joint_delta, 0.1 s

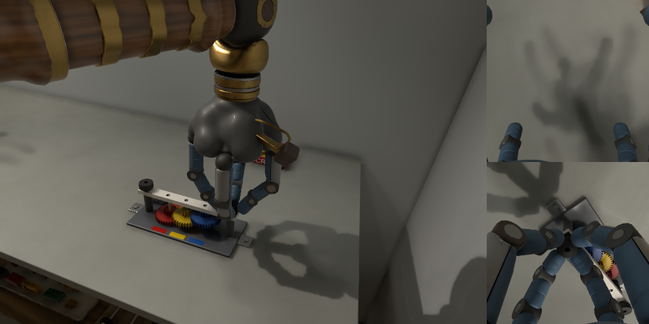R joints 89 31 -68 82 29 -94 -122, 500 -665 77, 1 1 -100, -15 99 1, 19, tips 0 -20 178, 19 -1 178, 1 18 178, -19 0 178. L joints 78 12 -84 98 59 -98 30, 516 76 134, -13 -71 -69, -94 -12 31, 195, tips 0 110 179, 110 0 179, 0 -110 179, -110 0 179. Torso joints 524. Base. Camera 142 -796 374, 82 26 -50, 34 -94 6

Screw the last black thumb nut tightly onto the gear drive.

R468470566498455485729485t500518489i473500483m501474484r528500482 B500500500
